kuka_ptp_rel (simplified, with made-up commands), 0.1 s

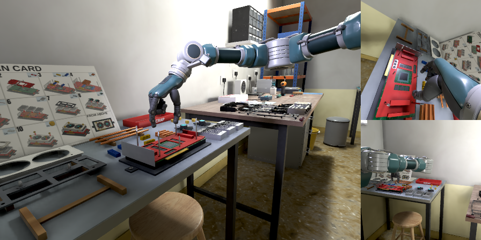R joints 80 24 -84 84 92 -55 -19, 570 86 84, -1 1 -100, 27 96 0, 37, tips 15 12 124, 15 85 126, 6 43 74, -10 40 66, -21 39 59. Torso joints 592. Base. Camera 150 474 213, 66 -72 -22, -74 -67 -3

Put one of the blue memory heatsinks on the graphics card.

PTP_REL {A1 0.45, A2 -1.03, A3 -0.85, A4 0.15, A5 -3.67, A6 1.17, A7 6.42}
GRIP(37.2)
SET_thumb({thumb_x 0.0, thumb_y -5.9, thumb_z 0.0})
SET_index({index_x 0.0, index_y 1.6, index_z 0.0})
